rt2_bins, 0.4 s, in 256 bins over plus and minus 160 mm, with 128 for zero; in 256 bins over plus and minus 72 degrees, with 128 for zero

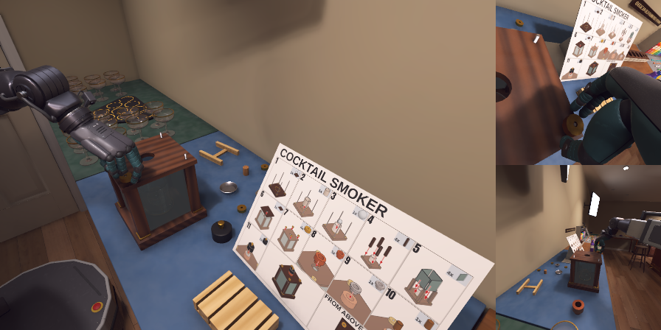R 308 -589 1081, -1 -1 -100, 41 -91 0, 35, tips 15 22 122, 23 72 123, 6 72 123, -9 30 74, -18 31 65. Base. Camera 71 -1134 1457, 64 52 -56, 61 -79 -2

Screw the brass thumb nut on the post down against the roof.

0 129 128 128 128 129 207 160 128 128 128 128 128 128 128 128 128 128 129 131 128 129 129 128 128 128
